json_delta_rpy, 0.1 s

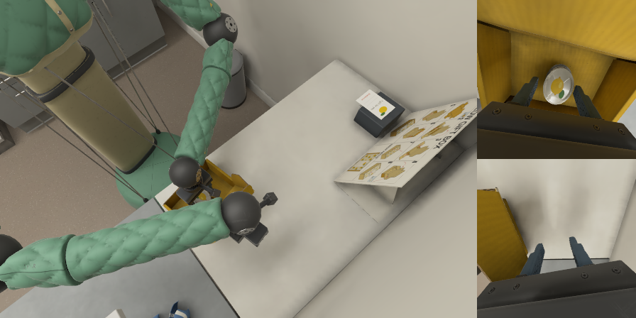R 830 -86 175, 0 0 -100, 100 -5 0, 50. L 607 -61 43, 1 0 -100, -8 -100 -1, 70. Base. Camera 961 -180 967, -32 30 -90, 81 58 -10

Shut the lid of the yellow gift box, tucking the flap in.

{"left": {"position": {"x": 0.0, "y": 0.2, "z": 15.2}, "rotation": {"roll": -0.5, "pitch": -0.3, "yaw": -2.2}, "grip": 0.67}}
